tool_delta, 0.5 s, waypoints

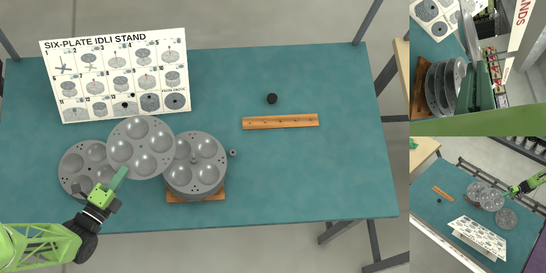R -200 1295 406, 51 1 86, -2 -100 3, 2. Base. Camera 1497, 1 93 36, 100 -1 0

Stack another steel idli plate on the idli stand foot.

R376514559499478503498 B500500500
